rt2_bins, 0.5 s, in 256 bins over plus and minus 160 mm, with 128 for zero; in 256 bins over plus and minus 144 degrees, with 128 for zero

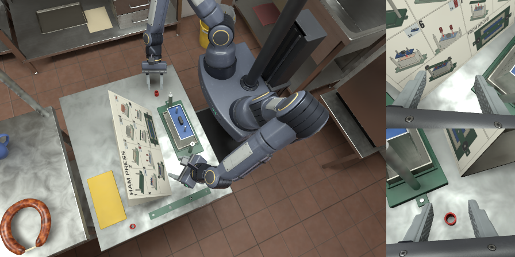R 386 -166 84, 22 60 -77, 94 -34 0, 48. L 449 251 187, 40 -51 -77, -79 -61 0, 66. Base. Camera 553 422 1102, -23 -30 -93, -91 40 10

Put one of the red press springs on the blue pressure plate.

0 125 128 109 128 128 128 179 128 128 128 128 128 128 102 128 128 128
